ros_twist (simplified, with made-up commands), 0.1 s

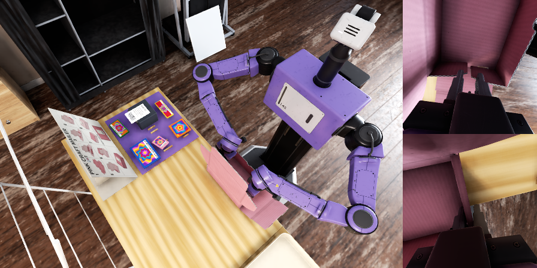R 392 -123 842, 0 -15 -99, 0 -99 15, 17. L 410 113 881, -3 0 -100, -100 -1 3, 27. Base. Camera 820 219 2000, -32 -38 -87, -79 61 2

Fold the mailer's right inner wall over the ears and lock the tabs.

right_twist: {linear: {x: 0.000, y: 0.000, z: -0.020}, angular: {x: 0.00, y: 0.00, z: 0.00}}
right_gripper: {position: 0.012}
left_twist: {linear: {x: 0.000, y: 0.000, z: 0.000}, angular: {x: 0.00, y: 0.00, z: 0.00}}
left_gripper: {position: 0.029}
cmd_vel: {linear: {x: 0.000, y: 0.000}, angular: {z: 0.00}}
